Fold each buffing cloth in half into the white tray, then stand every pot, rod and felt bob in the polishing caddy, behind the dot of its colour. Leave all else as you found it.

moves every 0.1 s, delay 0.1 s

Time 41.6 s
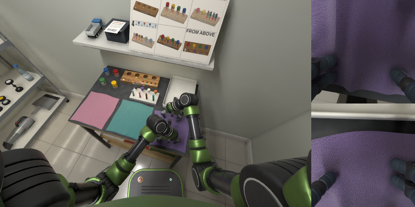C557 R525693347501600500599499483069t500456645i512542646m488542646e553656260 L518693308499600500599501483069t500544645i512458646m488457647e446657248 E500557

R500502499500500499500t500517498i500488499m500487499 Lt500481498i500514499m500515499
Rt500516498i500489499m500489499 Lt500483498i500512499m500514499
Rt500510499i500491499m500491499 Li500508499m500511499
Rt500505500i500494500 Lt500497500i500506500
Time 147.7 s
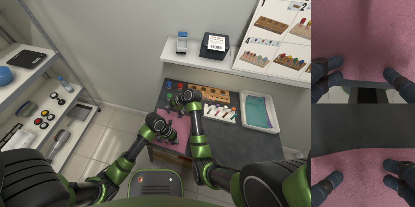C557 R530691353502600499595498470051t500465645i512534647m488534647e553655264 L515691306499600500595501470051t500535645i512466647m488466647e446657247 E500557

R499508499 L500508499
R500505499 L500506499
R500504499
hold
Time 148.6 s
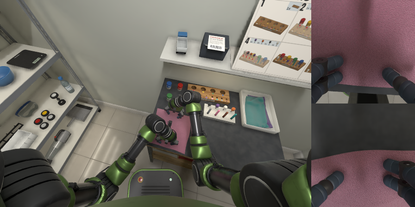C557 R530693353501600500595499470049t500467645i512534646m488533646e553655264 L516693307499600501595501470049t500533645i512467646m488466646e446657248 E500557

Rt500522492i500477495m500478495 L500503499500500500500t500477492i500522495m500524495
R499502499499500500500t500516494i500480496m500483496 L501503499t500484494i500516496m500523494
Rt500509498i500488498m500488498 Lt500493499i500509499m500513498
R500500499500500499500t500502502i500494500m500495500 L500500499500500501500t500500502i500503501m500506500
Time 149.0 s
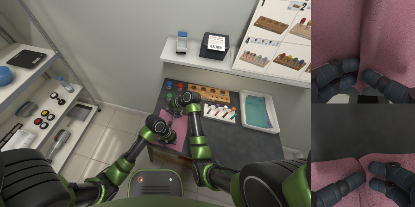C557 R530694353502600500595498470000t500495636i512511642m488511641e553655263 L515694307498600501595502470000t500506637i512490641m488488642e446657247 E500557

R499500499500500499500t500498504i500498501m500498501 Lt500502504i500501502m500502501
R499501499t500497504i500499502m500499502 Lt500502503m500502501
R500501499499500499500t500497503i500500501m500500501 L500502499501500501500t500502502i500500501m500501501
R500502499t500499502i500498501m500498501 Lt500499501i500502501m500502501
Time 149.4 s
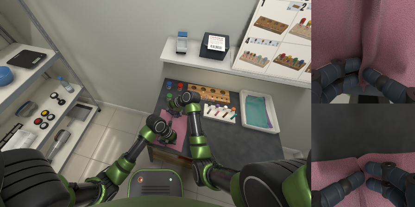C557 R530694353502600500595498470000t500493640i512511643m488510643e553655264 L515694307497600501595503470002t500508641i512490643m488489643e446657248 E500557

R500502499499500498500t500504499i500496499m500496499 L500502499501500502500t500495498i500505499m500506499
Rt500506498i500494499m500494499 Lt500492497i500507498m500508498
R499503499500500498500t500514493i500488495m500488495 L501502499500500502500t500485492i500513494m500514495
Rt500514493i500486495m500487495 Lt500484492i500513494m500515495
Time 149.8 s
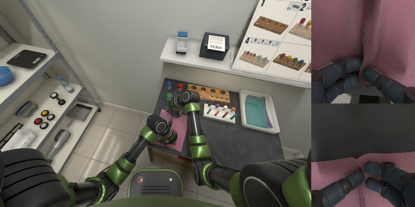C557 R530693353505600499595495470000t500494641i512510644m488509644e553655265 L515694307495600502595505470000t500507641i512491644m488490644e446657248 E500557

R500503499499500499500t500514493i500485494m500485494 L501502498500500501500i500514494m500515494
R500503499499500499500t500513493 L500502498500500501500
Ri500485494m500484494 Lt500485492
R499503499t500513493m500484493 L500502499500500501500m500516494
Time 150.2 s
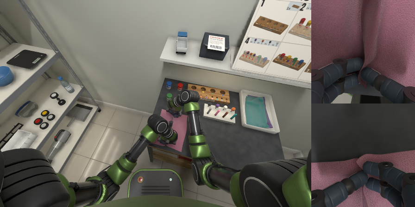C557 R530693353506600498595494470000t500497640i512508644m488509644e553655265 L515694307494600502595507470000t500506641i512491644m488489644e447657249 E500557

hold
R499503499500500500500
Rm500484493
Ri500485493
hold
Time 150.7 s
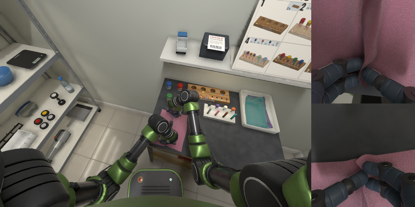C557 R530693353507600498595493470000t500497640i512508644m488509644e553655265 L515694307493600502595508470000t500506641i512491644m488490644e447657249 E500557

hold
R499501499 L500500498
R499499499500500501500 L500498499500500499500
R499497499 L500496499
R499494499501500502500 L500493499500500499500t500484491
R499492499t500512493m500484493 L499491498500500499500i500515493
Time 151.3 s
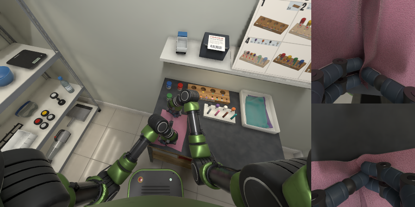C557 R530693353506600498595493470000t500499640i512505644m488507644e553655265 L515693307493600502595507470000t500506641i512491644m488492644e447657248 E500557

R500491499501500502500t500513493 L499490499500500498500m500514494
R501491499i500487494 L499492499
R501493499 L500494499
R500495499500500501500
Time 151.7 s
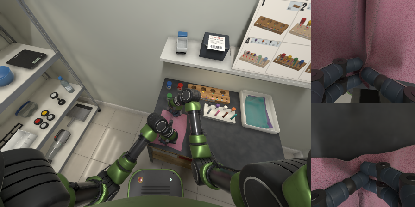C557 R530690353504600499595496470000t500498640i512505644m488504644e553655265 L515690307495600502595505470000t500506641i512491644m488493644e447657248 E500557

Rt500514492i500486493m500487493 L500498499
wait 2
R500500500
hold
R500501500
R499503499
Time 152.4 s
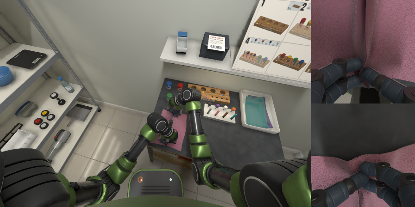C557 R530689353503600499595496470000t500498640i512505644m488504644e553655265 L515689307495600502595505470000t500506641i512491644m488493644e447657249 E500557

R499505499501500501500
R500508498
R500508498
R500508498500501501500
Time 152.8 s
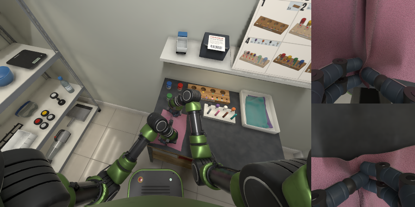C557 R530691352503600499595497470000t500498640i512505644m488504644e553655264 L515689307495600502595505470000t500506641i512491644m488493644e447657249 E500557

R499506499t500509495i500491496m500492496
R500504499500500501500t500486504i500513503m500514503
Rt500459507i500533505m500533505
Rt500452506i500541504m500541504
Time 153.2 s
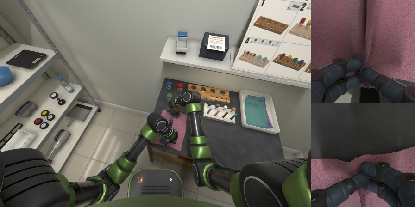C557 R530693353502600499595498469000t500493642i512510645m488510645e553655263 L515689307495600502595505470000t500506641i512492644m488493644e447657249 E500557

Rt500456501i500538501m500538501
R500503498t500462496i500538496m500537496
Rt500468494i500532494m500530494
Rt500476494i500525494m500512497 Li500514494
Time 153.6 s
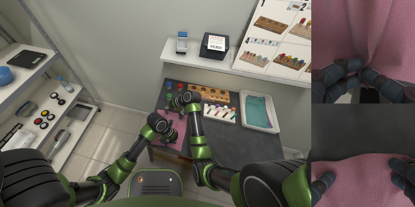C557 R530693353502600500595498470091t500446645i512551647m488555647e553655263 L515689307495600502595505470000t500506641i512492644m488493644e447657249 E500557

Rt500494499i500505499m500500501
Rt500518504i500485503m500487503
Rt500532504i500473504m500479503 Lt500484491
Rt500539500i500469502m500473501
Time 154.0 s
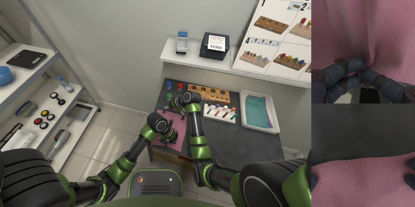C557 R530693352501600500595499470100t500440644i512557645m488557646e553655263 L516689307495600502595505470000t500506641i512493644m488493644e447657249 E500557

Rt500531498i500478500
Rt500521497i500484498m500483498 Li500514493
Rt500510498i500488498m500484498
Rt500503500
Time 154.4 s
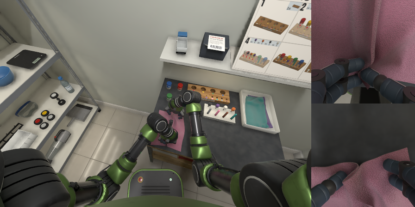C557 R530693352502600499595498470042t500475643i512530646m488537646e553655263 L515689307495600502595505470000t500505641i512493644m488493644e447657249 E500557

Rt500500501i500495500
Ri500498501m500494500
R499501499t500498501
hold
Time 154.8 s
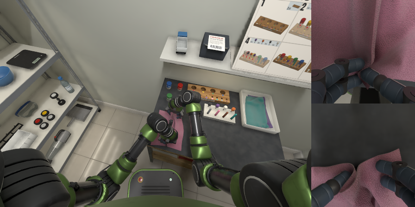C557 R530693352502600499595498470033t500477644i512524646m488529646e553655263 L515689307495600502595505470000t500505641i512493644m488493644e447657249 E500557

Rt500498501
Rt500497502i500500501
hold
Rm500499500
Rt500497501m500499500
Ri500499500
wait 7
R499503499
hold
hold
R499502499
R499500499
R499497499t500496501i500501500m500501500
R499495499t500490502i500507501m500506501
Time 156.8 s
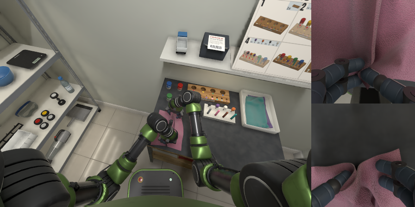C557 R530693352501600500595499470033t500476645i512524646m488527646e553655263 L515689307495600502595505470000t500505641i512493644m488493644e447657249 E500557

R499493499t500484501i500514501m500512501
R500492499t500485500i500515500m500512500
R500493499
hold
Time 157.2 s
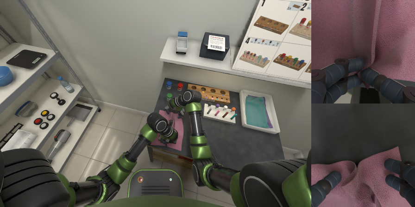C557 R530690352501600500595499470062t500460646i512539647m488539647e553655264 L515689307495600502595505470000t500505641i512493644m488493644e447657249 E500557

Rm500502500
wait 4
R500500499
hold
hold
R500501499501500501500
R500502499501499502500
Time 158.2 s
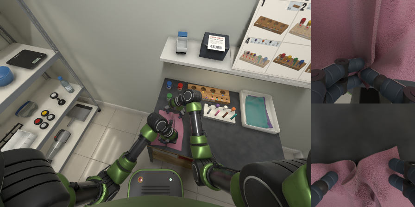C557 R530690352501600500595499470065t500458645i512541647m488541647e553655263 L515689307495600502595505470000t500505641i512493644m488493644e447657248 E500557

R500504498501498503500
R500505498501498504500
R500505498501498504500
R499504499501498504500
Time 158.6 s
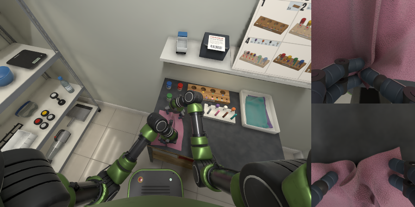C557 R530692352497600501596503472065t500458645i512541647m488541647e554656262 L515689307495600502595505470000t500505641i512493644m488493644e447657249 E500557

R499502499
hold
R501502499
R502502499
R504502498
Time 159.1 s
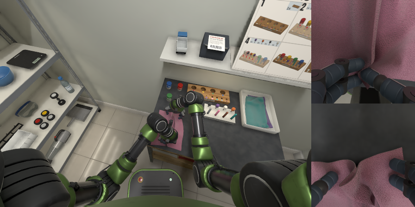C557 R530692352495600501596505473066t500458645i512541646m488541646e554656262 L515689307495600502595505470000t500505641i512493644m488493644e447657249 E500557

R507501497i500499501
R510501496i500500501
R512501495i500502501
R513502494i500505501m500503501
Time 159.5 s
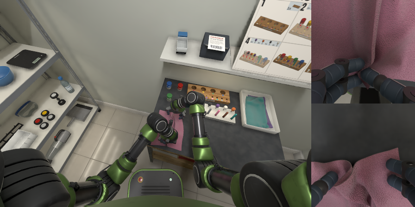C557 R532692351495600501596505473062t500458645i512536646m488539646e555656261 L516689307495600502595505470000t500505641i512493644m488493644e447657249 E500557

R513502494i500506501
R514502494i500507501m500504501
R514502494i500508500
R514502494i500509500m500506500
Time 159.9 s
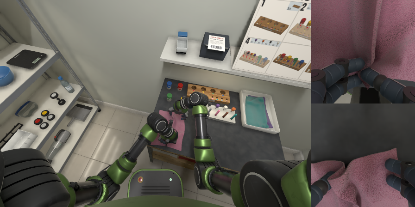C557 R536692350495600501596505473062t500458645i512536647m488538647e555656260 L516689307495600502595505470000t500505641i512493644m488493644e447657249 E500557

R514502494i500509500m500507500
R514502494m500508500
R514502494i500508501
R513502495m500507501
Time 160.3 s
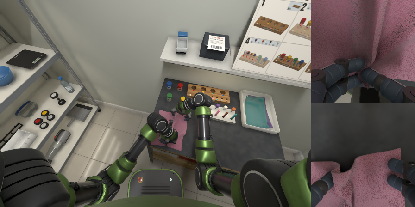C557 R541692348495600501596505473065t500458645i512540646m488540646e556656259 L516689307495600502595505470000t500505641i512493644m488493644e447657249 E500557

R512502495
R509502496
R507502496
Rm500505500
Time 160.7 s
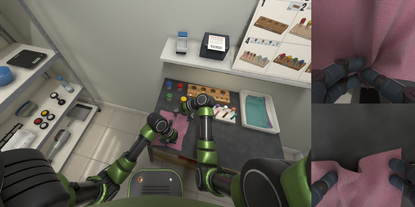C557 R544692347495600501596505473066t500458645i512541647m488541647e556656258 L516689307495600502595505470000t500505641i512493644m488493644e447657249 E500557

hold
R501500498
R500498498m500504500
R500495499
